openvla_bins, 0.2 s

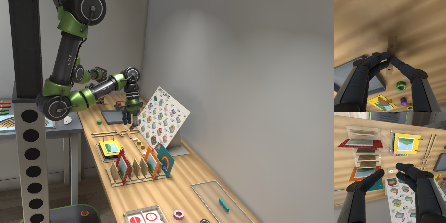R -177 62 1324, -21 78 59, -49 -60 63, 25, tips 0 -22 146, 12 20 147, -12 21 147. L -467 -74 2002, -12 92 38, 6 -38 92, 2, tips 0 9 144, 12 -10 146, -12 -10 146. Base. Camera 1629, 12 -91 -39

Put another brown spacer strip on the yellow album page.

128 128 128 128 128 128 51 128 128 128 128 128 128 128 128 128 142 136 98 124 118 126 0 128 128 128 128 128 128 128 128 128 128 128 128
